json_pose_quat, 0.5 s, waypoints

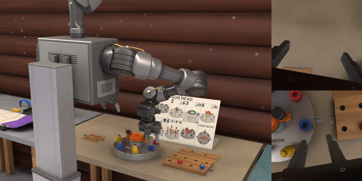R 361 -204 131, 41 10 -91, 23 -97 0, 40. L 549 260 174, 47 0 -88, 0 -100 0, 110. Base. Camera -961 -1136 788, 76 60 -23, 62 -79 -1
{"right": {"position": [0.361, -0.204, 0.131], "rotation": [0.025, -0.970, -0.116, -0.214], "gripper": 0.040}, "left": {"position": [0.549, 0.260, 0.174], "rotation": [0.001, -0.971, -0.002, -0.241], "gripper": 0.110}, "base": [0.000, 0.000, 0.000]}

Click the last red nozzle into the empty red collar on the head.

{"right": {"position": [0.401, -0.321, 0.119], "rotation": [-0.013, -0.974, 0.046, -0.221]}, "left": {"position": [0.548, 0.261, 0.174]}}
